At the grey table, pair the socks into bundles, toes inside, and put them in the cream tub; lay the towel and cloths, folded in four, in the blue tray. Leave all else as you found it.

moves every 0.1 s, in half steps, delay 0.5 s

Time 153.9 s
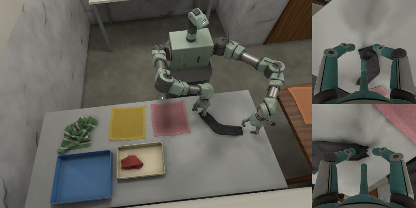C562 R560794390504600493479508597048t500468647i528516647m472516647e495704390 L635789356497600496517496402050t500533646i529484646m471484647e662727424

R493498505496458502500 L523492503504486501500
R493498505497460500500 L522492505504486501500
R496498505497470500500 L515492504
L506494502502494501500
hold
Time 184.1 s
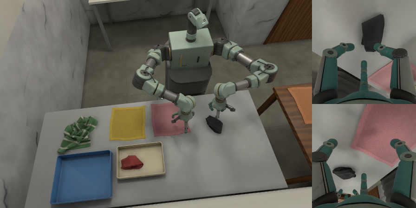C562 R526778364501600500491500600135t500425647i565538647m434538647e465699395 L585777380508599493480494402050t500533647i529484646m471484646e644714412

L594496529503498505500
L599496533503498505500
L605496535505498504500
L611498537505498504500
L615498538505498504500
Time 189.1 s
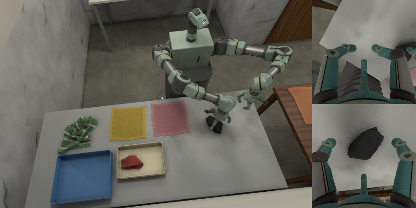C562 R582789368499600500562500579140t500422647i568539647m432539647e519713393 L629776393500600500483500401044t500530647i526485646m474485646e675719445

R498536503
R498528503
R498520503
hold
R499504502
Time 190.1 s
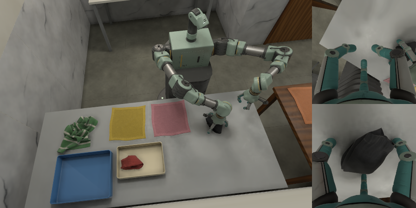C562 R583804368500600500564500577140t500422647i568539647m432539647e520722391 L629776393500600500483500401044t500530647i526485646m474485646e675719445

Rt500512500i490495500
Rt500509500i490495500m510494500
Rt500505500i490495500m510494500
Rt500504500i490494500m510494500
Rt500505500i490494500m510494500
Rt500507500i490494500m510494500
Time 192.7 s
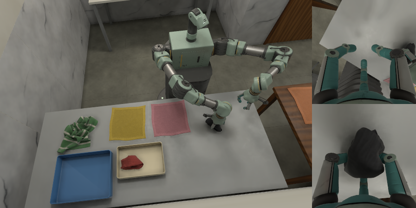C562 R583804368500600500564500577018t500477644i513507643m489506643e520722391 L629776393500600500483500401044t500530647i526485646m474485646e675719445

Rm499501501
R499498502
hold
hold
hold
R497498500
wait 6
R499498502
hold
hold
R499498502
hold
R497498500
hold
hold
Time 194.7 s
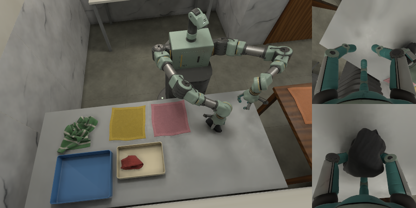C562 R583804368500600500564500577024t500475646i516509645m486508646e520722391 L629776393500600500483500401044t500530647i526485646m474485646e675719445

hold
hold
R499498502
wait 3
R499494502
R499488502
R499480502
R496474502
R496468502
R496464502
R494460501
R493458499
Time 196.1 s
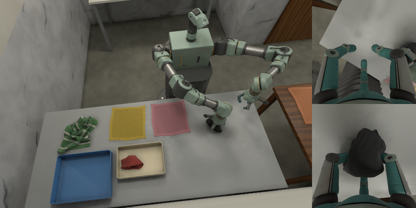C562 R583804367500600500564500577024t500475646i516509646m486508646e520722392 L629776393500600500483500401044t500530647i526485646m474485646e675719445

R487454497
R482448494
R478442493
R475440490
R479454494
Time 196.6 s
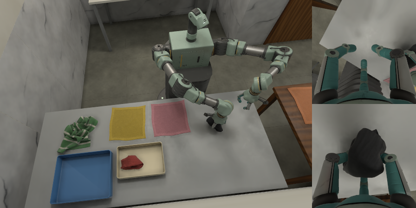C562 R583798367500600500564500577024t500475646i516509646m486508646e519718392 L629776393500600500483500401044t500530647i526485646m474485646e675719445

hold
hold
hold
hold
R473492489500504500500
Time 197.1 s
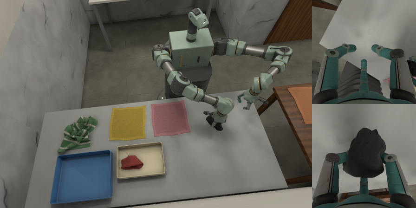C562 R580788365500600500564500577024t500475646i516509646m486508646e516711392 L629776393500600500483500401044t500530647i526485646m474485646e675719445

R447488476498508499500
R426484464497510500500
R419484461497512500500
R416482461497512500500
R416484461496512499500
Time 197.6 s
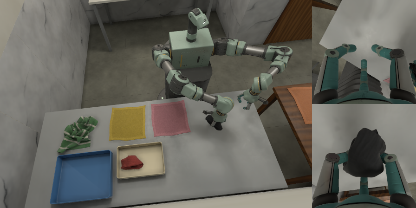C562 R579786365500600500564500577024t500475646i516509646m486508646e515710392 L629776393500600500483500401044t500530647i526485646m474485646e675719445

R416484461496512499500
R414486460496512499500
R415486459497512500500
R414488457496512502500
R414488457496512502500
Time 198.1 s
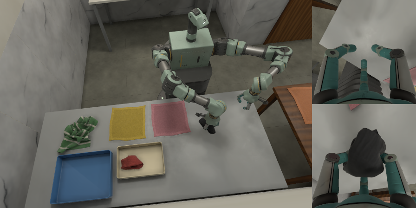C562 R564783357500600498570501572024t500475646i516509646m486508646e502707390 L629776392500600500483500401044t500530647i526485646m474485646e675719445

R414490457494512501500
R413492459496512499500
R413494459496512499500
R411496458496512499500
R408498455496512499500
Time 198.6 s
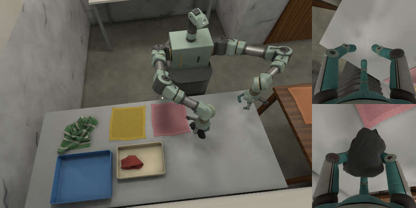C562 R547781348499600495575503566024t500475646i516509646m486508646e490706389 L629776393500600500483500401044t500530647i526485646m474485646e675719445

R405498453494512501500
R400498449494512501500
R396498448493514499500
R394498447494514498500
R393500446494514498500
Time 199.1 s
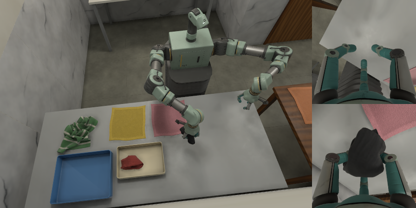C562 R531780340500600493580505559024t500475646i516509646m486508646e478706390 L629776393500600500483500401044t500530647i526485646m474485646e675719445

R393500446494512498500
R394498447493512499500
R397498449493512499500
R402498450493512499500
R408500452493514499500
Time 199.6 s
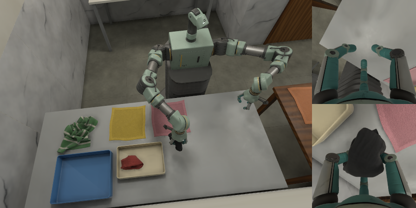C562 R511780329499599489585506552024t500475646i516509646m486508646e468708391 L629776393500600500483500401044t500530647i526485646m474485646e675719446

R415500459493514499500
R425500463493514499500
R435500469493512499500
R444502474496512499500
R455506477496510499500
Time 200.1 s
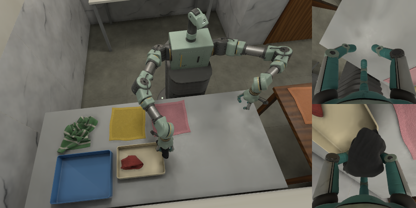C562 R491781318499599485589507544024t500475646i516509646m486508646e462712391 L629776393500600500483500401044t500530647i526485646m474485646e675719446

R462514480
R468524485
R472534488
R479540491500502500500
R484542495
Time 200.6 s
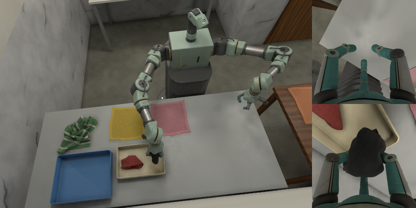C562 R479781311498598482593508536024t500475646i516509646m486508646e460716390 L629776393500600500483500401044t500530647i526485646m474485646e675719446

R491540498
R496538502
R498536503
R499536504
R499536504
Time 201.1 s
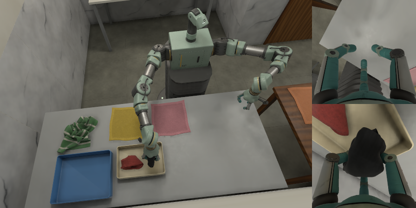C562 R474788308498598481594508534024t500475646i516509646m486508646e462722389 L629776393500600500483500401044t500530647i526485646m474485646e675719446

R499536504
R499536504
R499534504
R499524504
hold
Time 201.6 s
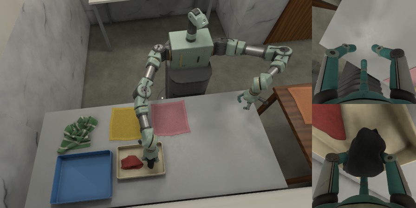C562 R473796308498598481594508534024t500475646i516509646m486508646e462727388 L629776393500600500483500401044t500530647i526485646m474485646e675719446

hold
hold
hold
hold
hold
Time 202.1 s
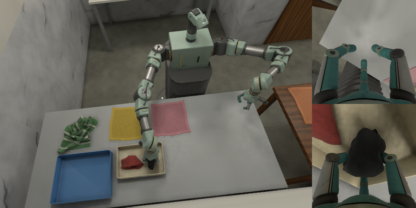C562 R473802308498598481594508534024t500475646i516509646m486508646e462731388 L629776392500600500483500401044t500530647i526485646m474485646e675719446

R499498507
hold
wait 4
Rt500497501i503502501m496502501
R499496504t500485502i516509503m483510503
Rt500472501i530517502m469518502
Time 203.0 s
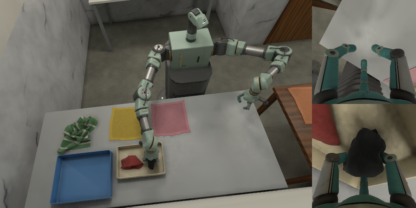C562 R473802308498598481594508534024t500475646i516509646m486508646e462730388 L629776393500600500483500401044t500530647i526485646m474485646e675719446

Rt500471500i532518501m467519500
Ri531518498
Rt500491499i527516497
Ri524514496
Ri520512497
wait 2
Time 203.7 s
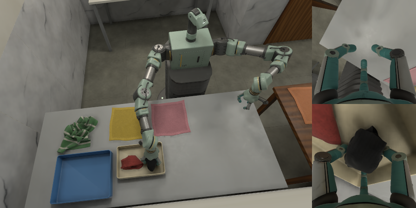C562 R473801308498598481594508534087t500444647i539522647m454527648e462730388 L629775393500600500483500401044t500530647i526485646m474485646e675719446

Ri508505500
Ri505503501
R499508504i502502502
Ri499500502
R500508503i497499502
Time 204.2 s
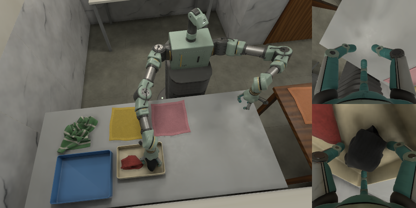C562 R473801308498598482594508534108t500441647i559534644m449530647e462730388 L629776393500600500483500401044t500530647i526485646m474485646e675719445

R499508502i496498502
Ri494498502
Ri493497502
R499506502i491496502
Ri490495502
Ri488495502
R498504499i488495502
Ri489495501
Ri490495501
hold
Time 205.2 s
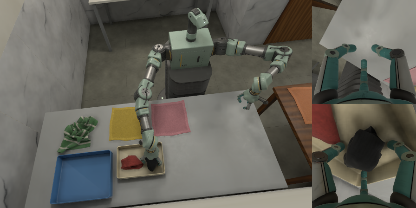C562 R474800309498599483594507534107t500441647i558533646m449530647e463730388 L629776393500600500483500401044t500530647i526485646m474485646e675719445

R497502500
Ri497498500
Ri499499500
R498500503
Ri502501500
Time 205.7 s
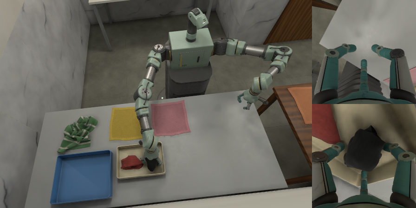C562 R474801309498598482594508534100t500441647i548528647m449530647e462730388 L629776393500600500483500401044t500530647i526485646m474485646e675719445

Ri503501500
hold
R499498504i504502500
Ri505502500
Ri506502500
Ri506502500
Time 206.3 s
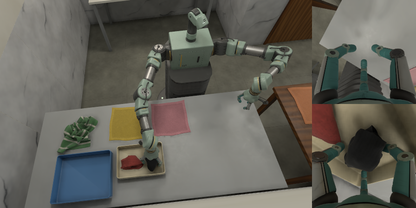C562 R473801308498598482594508534098t500441647i546527647m449530647e462729388 L629776393500600500483500401044t500530647i526485646m474485646e675719445

Ri505502500
Ri505502500
Ri504502500
hold
Ri504502500
R500490503
R499474504i503502499
R499458504
R499448504i498499500
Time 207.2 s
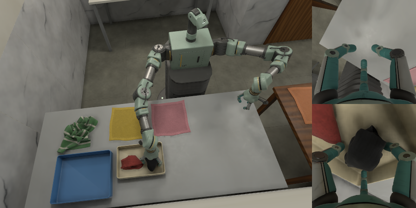C562 R473800308498598481594508534102t500441647i552529647m449530647e462729388 L629776393500600500483500401044t500530647i526485646m474485646e675719446

R498446506i497499500
R499446507
R498448509500498500500
R501448511503494500500
R502450517504490501500
R504450524504486501500
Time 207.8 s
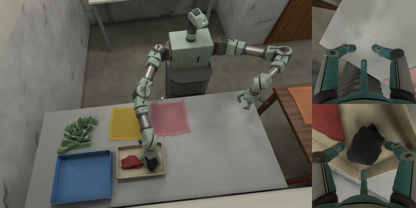C562 R473794308498598481594508534103t500441647i553530646m449530647e461725389 L629776393500600500483500401044t500530647i526485646m474485646e675719446

R507452533503484502500
R509452540503484502500e483454515
R510454546506484502500
R512456550506484502500
R510464546506488502500
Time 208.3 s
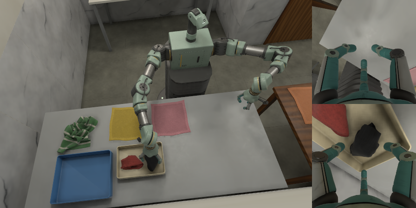C562 R474784310499598483592508538102t500441647i552530646m449530647e460719390 L629776392500600500483500401044t500530647i526485646m474485646e675719446

R508476532
hold
R499494507500498500500
R499496504
hold
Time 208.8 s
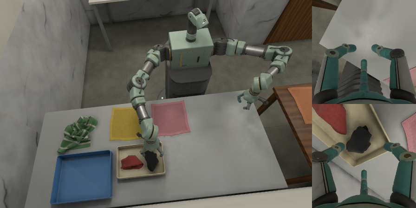C562 R476775319499599486587508549102t500441647i552530646m449530647e455710394 L629776393500600500483500401044t500530647i526485646m474485646e675719446

hold
hold
R522498533503498500500t500507500i492495501m507496500 L497498495500512500500
R544498563503494500500t500511500i489493501m510494500 L493498487500524500500
R563498588506492499500i489494500m510494500 L491498480500536500500
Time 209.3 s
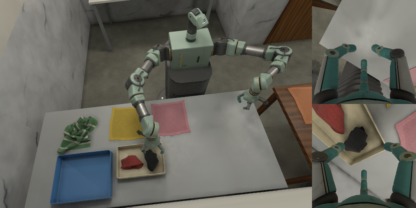C562 R476774320499599486586508550102t500441647i552530646m449530647e454708395 L629776392500600500483500401044t500530647i526485646m474485646e675719445

R568498597506490499500t500507500i490494500m510494500 L487498477500540500500
R573498598506490499500t500504500i490494500m510494500 L486498476500542500500
R574498597506490499500t500507500i490494500m510494500 L486500476499542502500
R572498595506490499500t500512500i489494500m511494500 L486500476499542502500
R574496594506490499500t500512500i495497500m505497500 L485500478500542500500
R574496594506490499500t500511500i495497500m505497500 L485500478500542500500
